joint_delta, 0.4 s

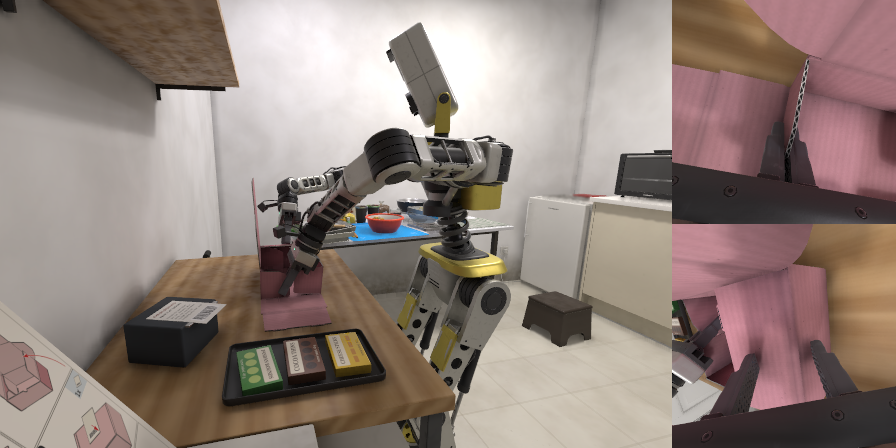R joints 67 51 -75 96 99 -60 35, 487 -138 937, 12 58 -80, 7 -81 -58, 56. L joints 95 22 -123 99 56 -56 94, 516 82 875, 49 -1 -87, -2 -100 0, 2. Torso joints 435. Base. Camera 574 879 1202, -24 -95 -20, -97 24 0

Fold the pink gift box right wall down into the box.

R560426423516332416674501 L493499496499486505506498 B500500500
